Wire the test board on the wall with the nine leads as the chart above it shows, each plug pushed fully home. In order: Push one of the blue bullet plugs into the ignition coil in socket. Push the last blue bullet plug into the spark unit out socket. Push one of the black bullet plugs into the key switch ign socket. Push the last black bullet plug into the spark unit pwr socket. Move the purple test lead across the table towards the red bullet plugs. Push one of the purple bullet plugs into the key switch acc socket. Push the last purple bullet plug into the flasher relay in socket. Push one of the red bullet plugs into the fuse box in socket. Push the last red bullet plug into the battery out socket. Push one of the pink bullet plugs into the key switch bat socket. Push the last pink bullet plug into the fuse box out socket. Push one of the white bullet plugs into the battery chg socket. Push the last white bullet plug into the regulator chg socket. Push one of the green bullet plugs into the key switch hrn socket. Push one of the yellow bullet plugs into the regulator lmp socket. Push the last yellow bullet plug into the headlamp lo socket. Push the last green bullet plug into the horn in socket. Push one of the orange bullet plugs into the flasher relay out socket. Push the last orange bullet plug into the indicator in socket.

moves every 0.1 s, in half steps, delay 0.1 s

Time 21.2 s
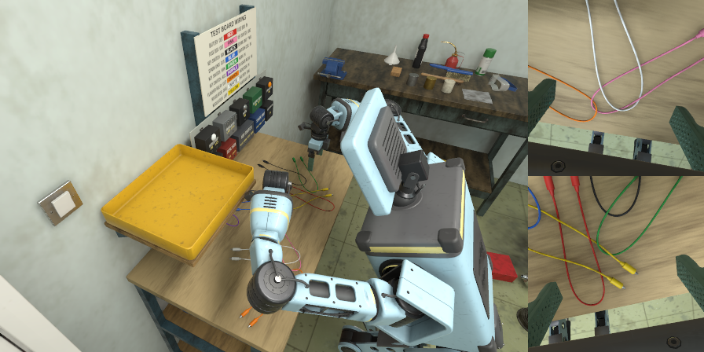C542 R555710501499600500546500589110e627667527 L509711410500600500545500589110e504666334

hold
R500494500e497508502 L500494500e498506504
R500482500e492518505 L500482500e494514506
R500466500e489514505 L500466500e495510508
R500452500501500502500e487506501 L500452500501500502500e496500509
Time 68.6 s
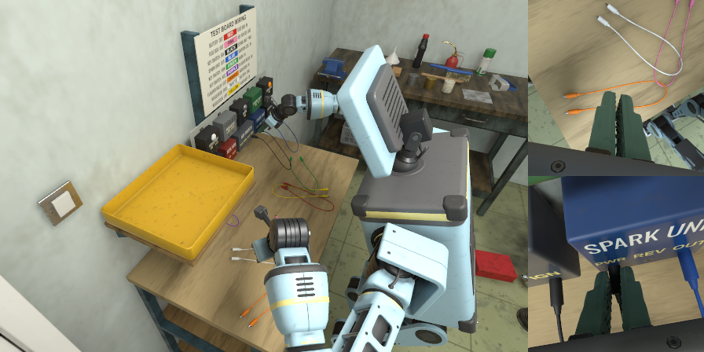C542 R496708558443577528544500590011e604662534 L503682367482590540592500539003e527659274

R499500503
hold
hold
R498500501500500500511
hold
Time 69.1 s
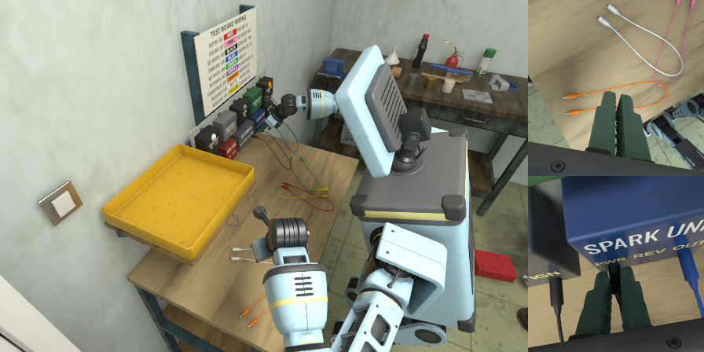C542 R496708558443577527543500590011e604662534 L503682367482590540592500539003e527659274

hold
hold
R511492495
R531478485e535482511
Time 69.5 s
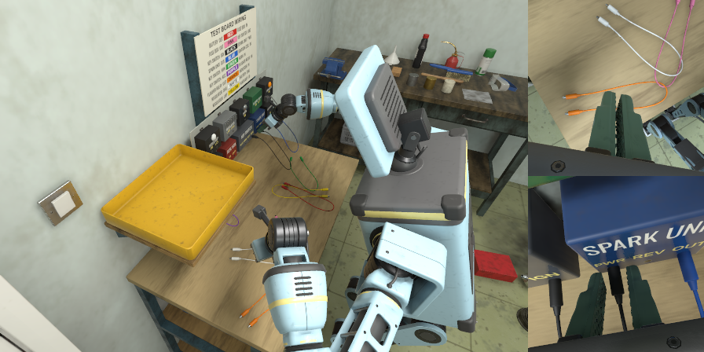C542 R496708558443577527543500590022e604662534 L503682367482590540592500539003e527659274

R536470460500496500500
R527472424500490500500
R505486395499482498509
R479502381499476498500e482496495
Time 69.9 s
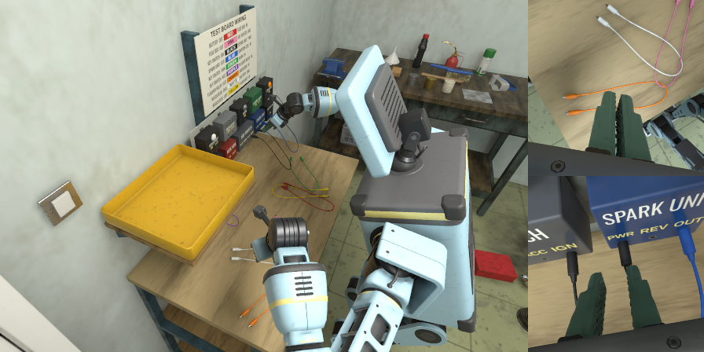C542 R502703549442577526540500591022e611658536 L503682367482590540592500539003e527659274

R461520378499472498500e459500488
R455528380500472500500e450508484
R456534381500472500500e445512480
R456534379499470498500e443512477
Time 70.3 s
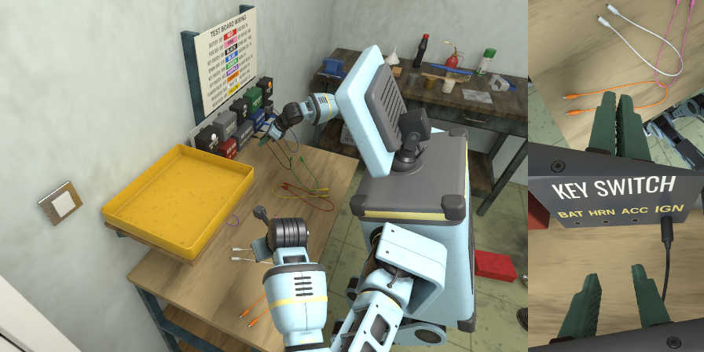C542 R494707521438578513520500598031e601659533 L503682367483590540592500539003e527659274

R459534379499470498500e440514472
R462540380499472498500e440518469
R462536380500470500500e440518465
R465542380500470500500e438520461
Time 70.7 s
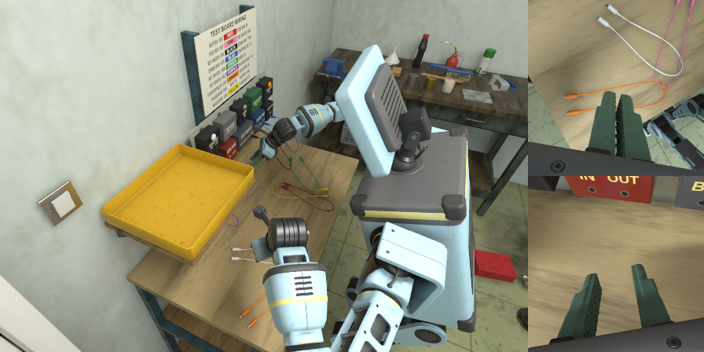C542 R485714495438578499498500600031e588663526 L503682367482590540592500539003e527658274

R466538379500472500500
R467540381500472500500
R466540387500474500500
R469550399500478500500e445526443
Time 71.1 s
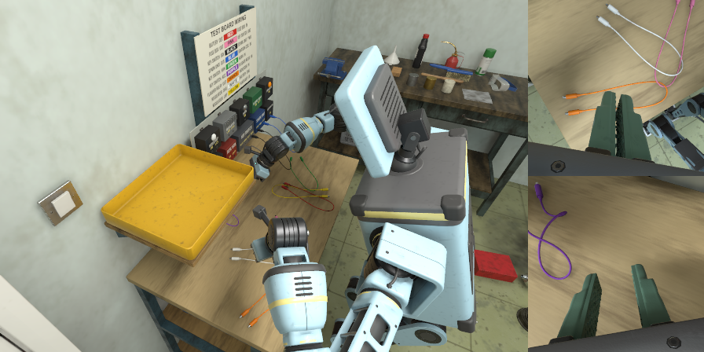C542 R479722472439578487480500598031e578667519 L503682367482590540592500539003e527659274

R473554424500484500500
R478552462
R485542488
R493520500
